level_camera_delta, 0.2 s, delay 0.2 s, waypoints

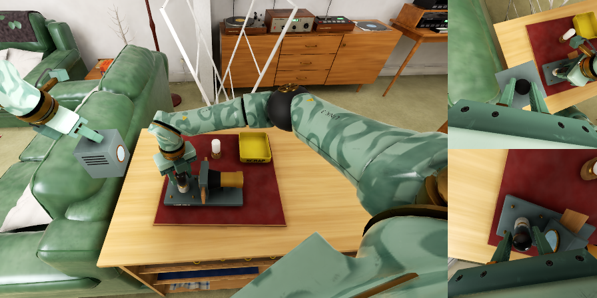R -137 537 377, 1 100 0, 84 -1 54, 42. L -344 362 387, 20 91 37, 88 0 -47, 29. Base. Head -32 47. Camera 1450, 0 73 68, 100 0 0

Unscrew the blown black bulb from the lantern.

R500501500500557500500 L499499500500501500490 B500500500 E502500
